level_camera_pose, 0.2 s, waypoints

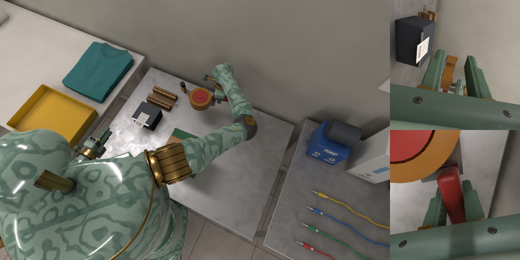R 103 1024 626, 0 100 0, 20 0 98, 22. L -430 998 440, 42 14 89, 5 -99 13, 29. Base. Camera 1887, -2 91 41, 100 2 0
R526756406500600500520500598022 L393749360542514589505401513029 B500500500

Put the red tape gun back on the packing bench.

R526761406499600499520501598000 L392749360542513590505401512029
